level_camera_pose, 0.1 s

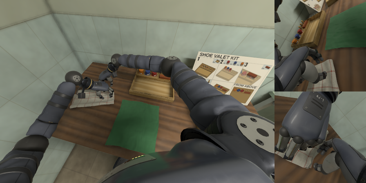R -221 510 456, 0 100 -1, -99 0 -13, 35, tips 15 22 125, 24 72 125, 6 71 125, -10 40 66, -21 39 60. L -207 510 354, 0 100 0, -92 0 -38, 34, tips 15 -22 124, 24 -72 125, 6 -72 125, -10 -40 66, -21 -39 60. Base. Head -22 52. Camera 580, 0 79 62, 100 0 0
R445628364500600499401500487035t500500500i500500500m500500500r500500500l500500500 L448627338500600500408500462034t500500500i500500500m500500500r500500500l500500500 B500500500 E500500

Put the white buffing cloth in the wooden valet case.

R445630363500600499401500487034 L448630338500600500408500462034t500501500m500499500r500499500
